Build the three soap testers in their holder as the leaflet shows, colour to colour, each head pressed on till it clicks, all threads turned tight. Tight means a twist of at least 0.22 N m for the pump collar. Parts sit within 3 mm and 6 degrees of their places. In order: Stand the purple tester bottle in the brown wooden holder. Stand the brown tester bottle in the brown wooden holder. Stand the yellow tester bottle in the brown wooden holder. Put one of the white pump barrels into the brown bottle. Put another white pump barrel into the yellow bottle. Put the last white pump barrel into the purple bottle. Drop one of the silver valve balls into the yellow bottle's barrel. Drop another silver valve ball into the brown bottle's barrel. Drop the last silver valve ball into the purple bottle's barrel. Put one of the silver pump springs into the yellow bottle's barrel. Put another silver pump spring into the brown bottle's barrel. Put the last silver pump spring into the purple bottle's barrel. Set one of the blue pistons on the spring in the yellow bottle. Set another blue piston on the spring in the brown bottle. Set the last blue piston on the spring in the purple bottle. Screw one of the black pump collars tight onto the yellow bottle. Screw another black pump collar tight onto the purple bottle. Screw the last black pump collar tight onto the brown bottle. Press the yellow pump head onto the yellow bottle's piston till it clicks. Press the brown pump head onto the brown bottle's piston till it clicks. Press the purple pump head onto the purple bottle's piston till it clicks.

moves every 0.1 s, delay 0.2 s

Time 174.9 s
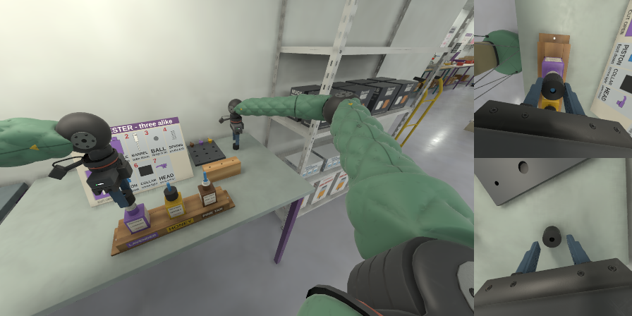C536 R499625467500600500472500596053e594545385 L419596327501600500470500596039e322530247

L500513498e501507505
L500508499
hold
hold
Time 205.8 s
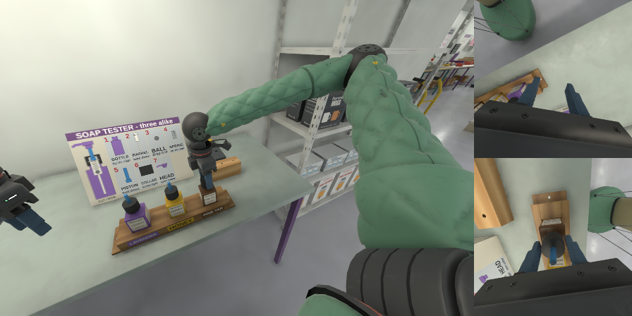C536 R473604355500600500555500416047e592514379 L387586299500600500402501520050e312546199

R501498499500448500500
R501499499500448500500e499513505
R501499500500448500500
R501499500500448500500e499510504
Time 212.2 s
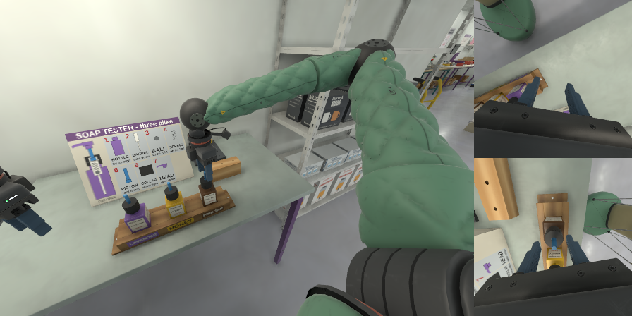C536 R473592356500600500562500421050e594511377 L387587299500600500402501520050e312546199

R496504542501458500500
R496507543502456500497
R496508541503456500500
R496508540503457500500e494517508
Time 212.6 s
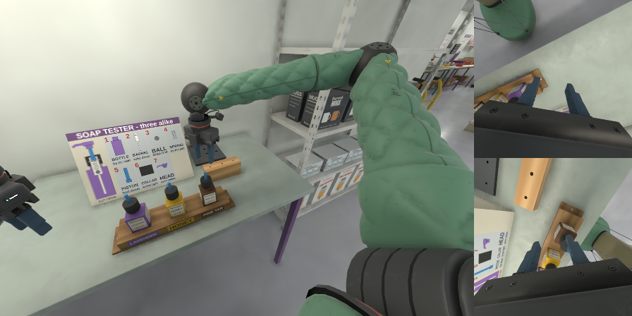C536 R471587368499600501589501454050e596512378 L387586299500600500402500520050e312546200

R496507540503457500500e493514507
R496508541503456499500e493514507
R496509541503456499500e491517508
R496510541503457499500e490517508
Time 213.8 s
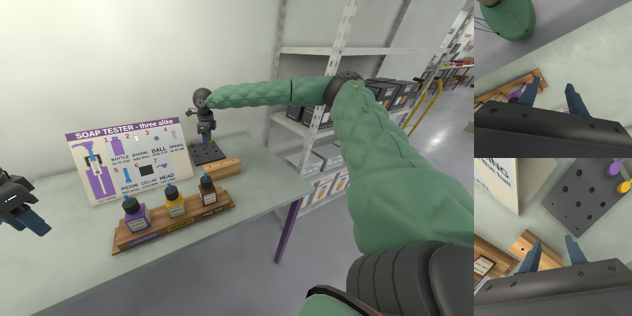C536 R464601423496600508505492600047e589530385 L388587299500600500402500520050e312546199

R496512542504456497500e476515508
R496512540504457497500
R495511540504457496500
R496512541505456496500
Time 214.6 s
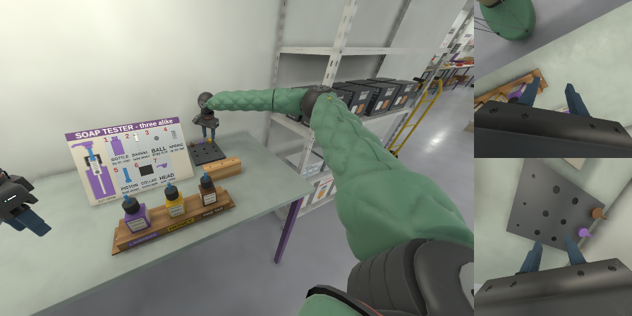C536 R460612456494599512409490540044e575541389 L388586298500600500402500520050e312545199

R496516538505460495500
R497516533505465496497
R498514523504475497497
R500512513502485498497
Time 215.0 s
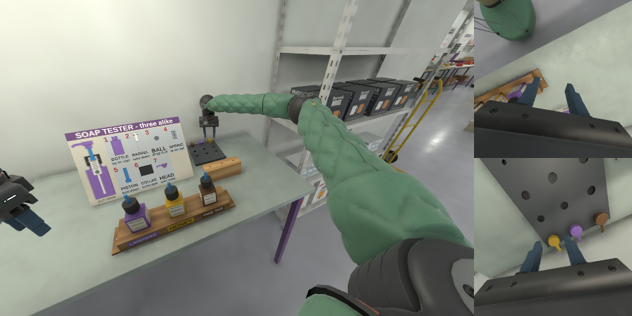C536 R457620475493599514403497474044e564547391 L388586298500600500402500520050e312545198

R500506504
hold
hold
hold
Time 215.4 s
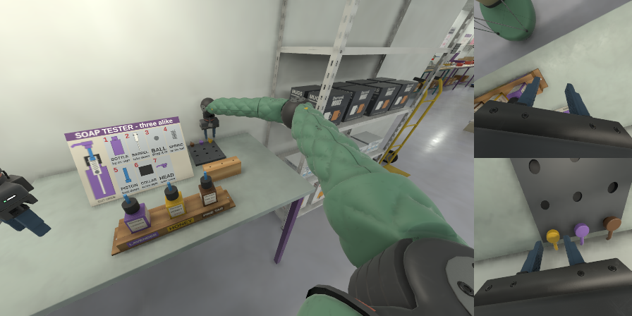C536 R457624480493599515410500456041e559551391 L388586298500600500402500520050e312545198

hold
R501505499
R501512499
R501515499
R501513499
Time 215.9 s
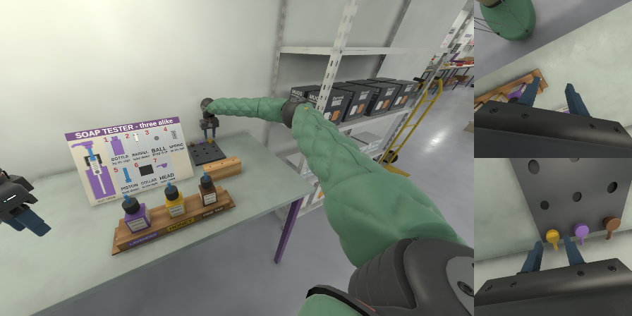C536 R457625480493599515410500456041e559552391 L388586298500600500402500520050e312545199

R501506499
hold
hold
R502499499500499500478
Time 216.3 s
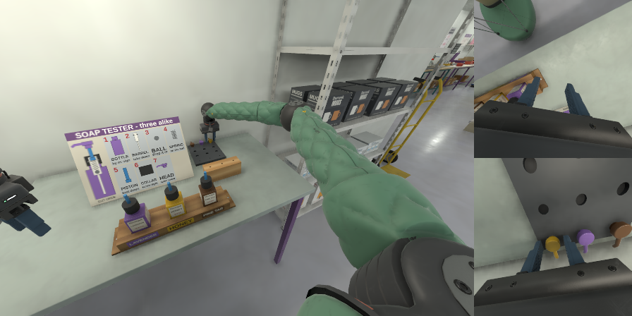C536 R456631480493599515410500456041e558554391 L388586298500600500402501520050e312545198

R502499500
hold
hold
hold
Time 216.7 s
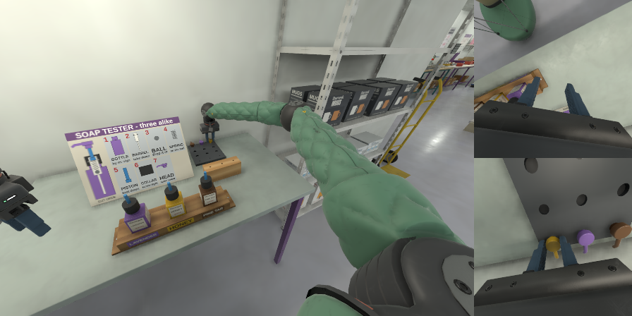C536 R457630480493599515411500455026e558554391 L388586298500600500402500520050e312545199

R501498499500500500492
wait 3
R501487499
R501473497500502501500
R501459487499508501500e499483499
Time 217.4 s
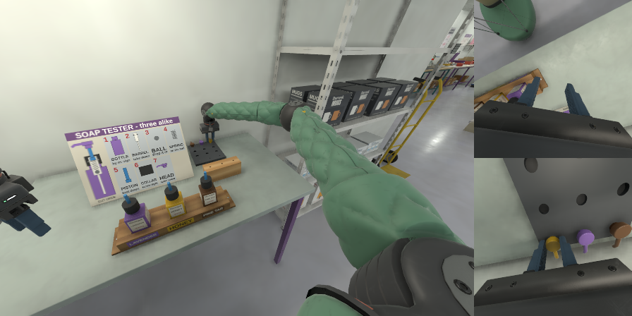C536 R456630480493599515411500455026e558554391 L388586298500600500402500520050e312545198

R500454473497516502500e505477498
R498454458496526502500
R497464448494533503500
R497471442493537503500
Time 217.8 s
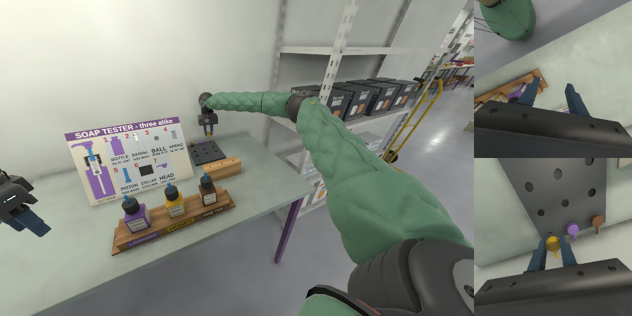C536 R456613472493599514404497471026e562546390 L388586298500600500402501520050e312545198

R497476439493539502500
R497478438493540501500e505484497
R496479436494541501500e503484497
R496480435494541501500e502485497
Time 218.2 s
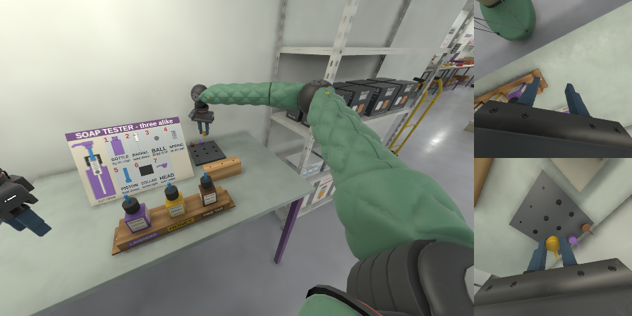C536 R454602448496600509403494525026e571537389 L388586298500600500402501520050e312545199

R496482435494542500500e501487497
R497483435494542499500e498486497
R496485435495542499500e496486497
R496486434495542498500e494485497
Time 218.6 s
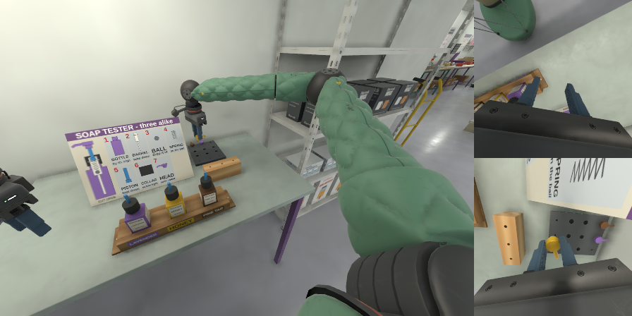C536 R452594422499600503435497576026e575528387 L388586298500600500402501520050e312546199

R496486433495542498500e492484497
R496486433496542497500e489483497
R496488434496542496500e486483497
R496489434496543495500e484480496
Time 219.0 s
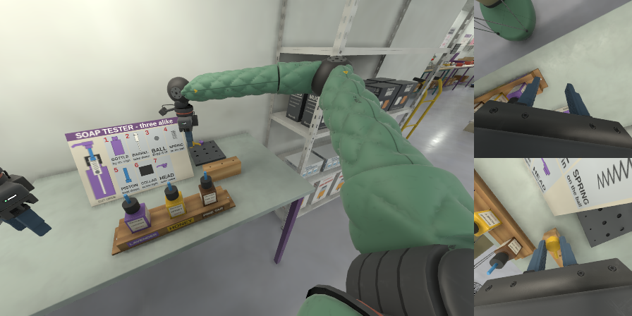C536 R451588394502600497490503599026e576520385 L388586298500600500402501520050e312545199

R496490433497543495500e482479495
R496491432497543494500e479477494
R496492433497543494500e477475492
R496495439498539494500
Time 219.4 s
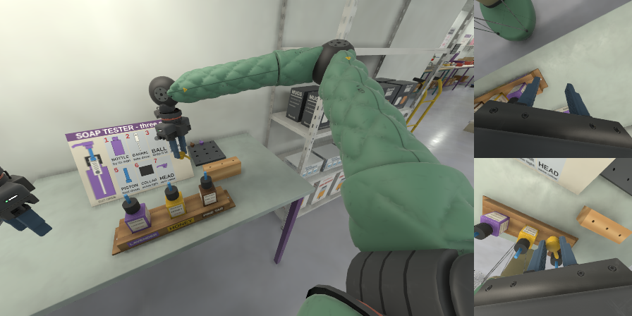C536 R449585371505600492542505590026e572511382 L388587299500600500402501520050e312546199

R497500448498533494500
R498505464498522496500
R500509482499512498500
R501507494
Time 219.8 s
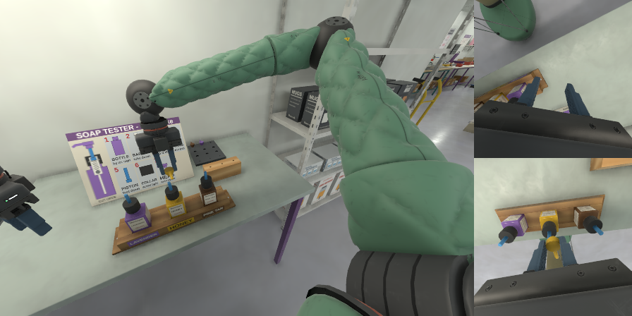C536 R447583344507599486587501550026e564500379 L388586299500600500402501520050e312546200

hold
hold
R502499499500500500500
hold
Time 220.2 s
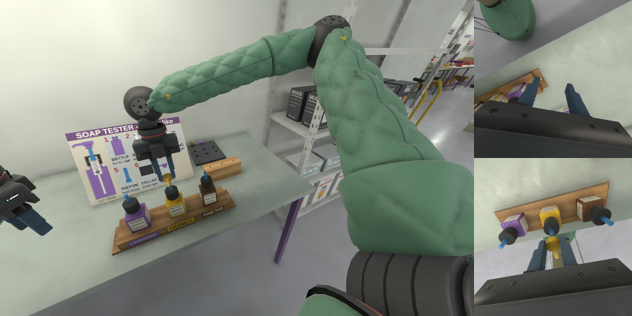C536 R447586341508598484590500544026e562499378 L388587299500600500402500520050e312545200

hold
hold
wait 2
R501498499
hold
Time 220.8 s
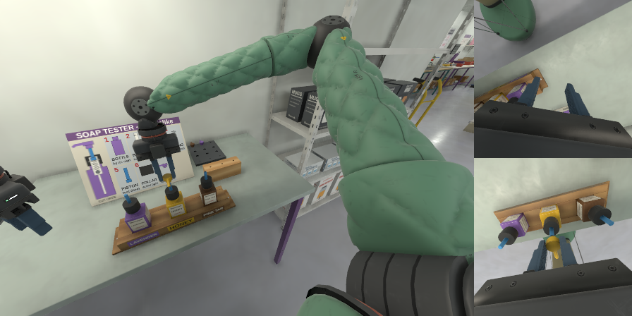C536 R447586341508598484590500544026e562499378 L388587299500600500402500520050e312545200

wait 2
R500502500
R499505501500499500500
R500507500
R501507500
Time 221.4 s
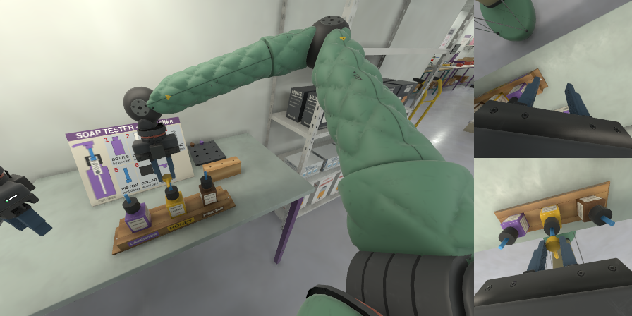C536 R447587341508598484590500544026e561499379 L388586299500600500402500520050e312545200

R502508499
R502510499
R502512499
R501514500e492507503
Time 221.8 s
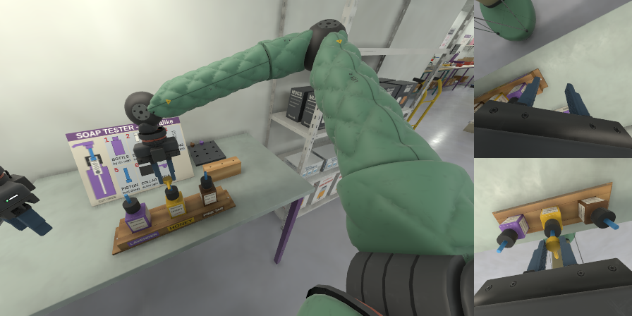C536 R446589342508598484589500545026e560501379 L388587299500600500402500520050e312546200

hold
R502513499
hold
hold
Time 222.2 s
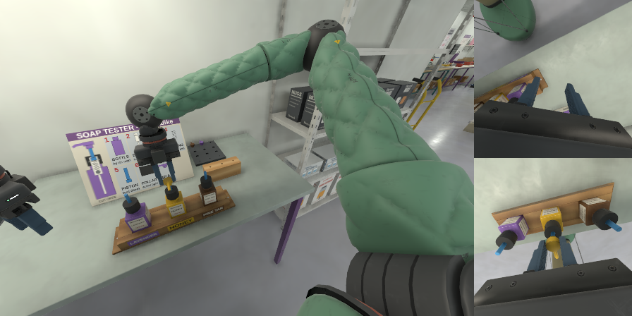C536 R446591342508598484589500545026e559501380 L388587299500600500402500520050e312546201

R503505499
R502501499
R502497499
R502493498
R502493498
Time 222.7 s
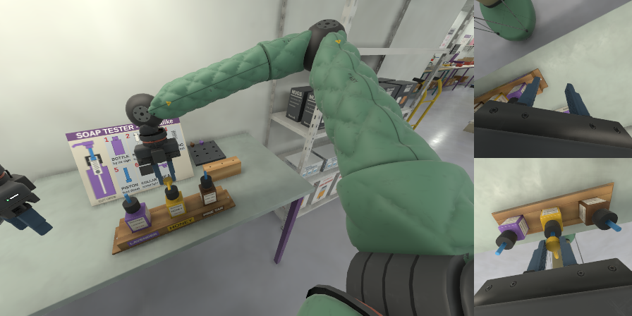C536 R446590342508598484589500545026e560501379 L388586299500600500402501520050e312545200

hold
hold
hold
hold
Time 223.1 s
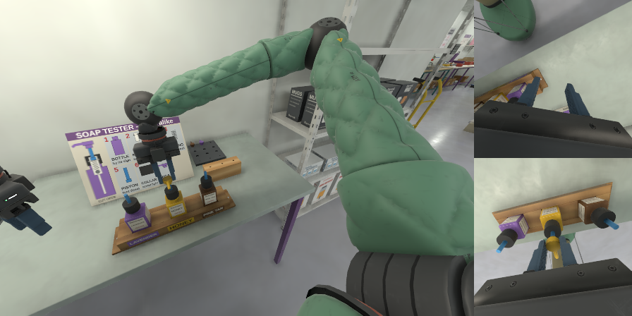C536 R447589341508598485589500545026e560500379 L388586299500600500402500520050e312545200

R501501500
R501504499
hold
R502500499500500500512
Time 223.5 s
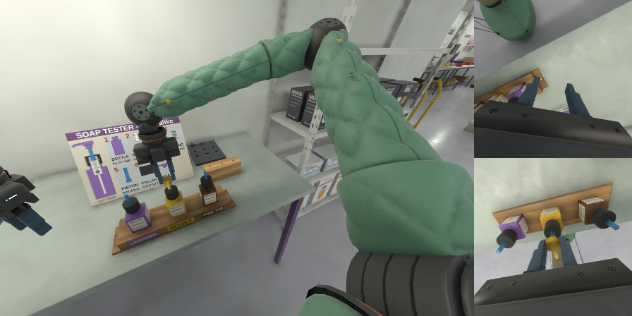C536 R446589341508598484589500545026e560500379 L388586299500600500402501520050e312545200

R502499500
hold
hold
hold
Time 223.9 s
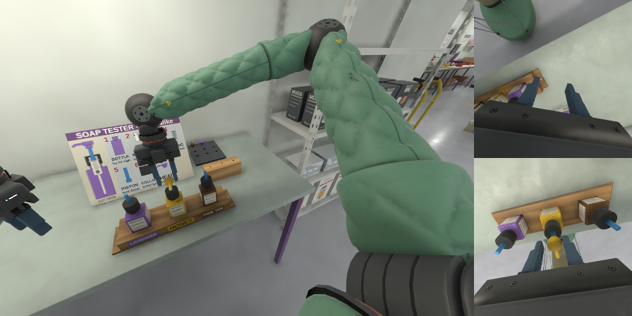C536 R447590341508598484589500545038e560501379 L388586299500600500402500520050e312545200

hold
R501487499
R502476503500498501500
R506471520501486503500
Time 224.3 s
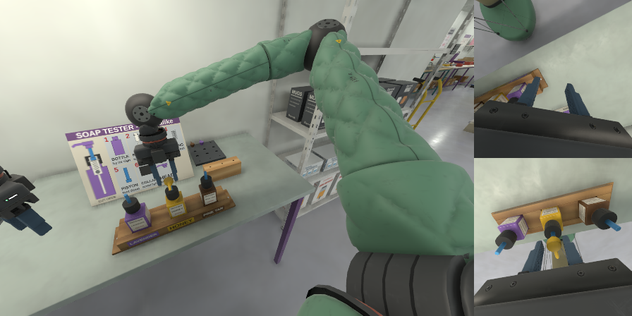C536 R447590341508598484589500545038e560501379 L388586299500600500402501520050e312545200

R511474540501472505500e521511504
R513479554501463507500e524519507
R512483559501460507500e521523508
R509488560502459506500e514524508
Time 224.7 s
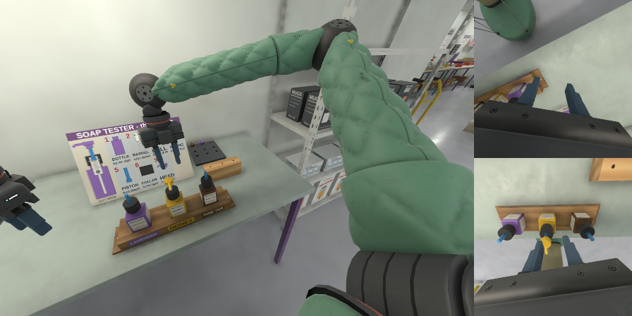C536 R449579353507599487574504567038e567501379 L388586299500600500402500520050e312545200

R506490557503459505500e508521507
R504491556503459505500e504520507
R502493556503459505500
R500496557504459504500
